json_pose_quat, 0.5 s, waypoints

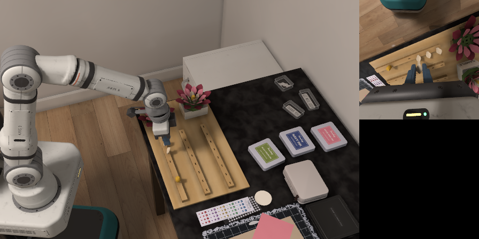R 500 144 102, 13 3 -99, -11 99 1, 16. Base. Camera 642 -741 1258, -7 64 -76, 100 9 -2
{"arm": {"position": [0.500, 0.144, 0.102], "rotation": [0.068, -0.054, 0.996, 0.009], "gripper": 0.016}, "base": [0.000, 0.000, 0.000]}

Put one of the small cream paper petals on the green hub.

{"arm": {"position": [0.471, 0.224, 0.114], "rotation": [0.061, 0.279, 0.958, -0.021], "gripper": 0.013}, "base": [-0.001, 0.000, 0.000]}
